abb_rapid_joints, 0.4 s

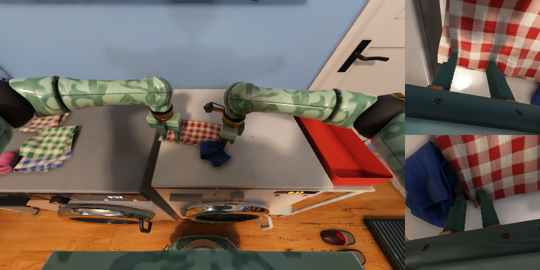R joints 92 30 -92 104 110 -95 29, 474 -79 869, 2 10 -99, 97 -25 0, 22. L joints 100 31 -102 99 116 -93 85, 498 127 867, -1 -1 -100, -19 -98 1, 46. Torso joints 268. Base. Head 0 52. Camera 171 0 1296, 62 0 -79, 0 -100 0
T_ROB_R: MoveAbsJ [92.1,29.7,-92.4,104.5,110.0,-95.0,28.6], vmax, fine, tool0;
T_ROB_R: g_MoveTo 22.1;
T_ROB_L: MoveAbsJ [99.8,31.2,-102.1,98.9,115.7,-92.5,84.5], vmax, fine, tool0;
T_ROB_L: g_MoveTo 46.2;
Set_torso [268.3];
Set_base [0.0,0.0,0.0];
Set_head [0.1,51.7];

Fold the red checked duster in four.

T_ROB_R: MoveAbsJ [97.6,31.6,-91.0,105.1,117.6,-98.6,28.4], vmax, fine, tool0;
T_ROB_L: MoveAbsJ [102.7,32.6,-100.3,99.7,120.2,-95.7,79.9], vmax, fine, tool0;
Set_base [0.0,0.1,0.0];
Set_head [0.2,51.7];
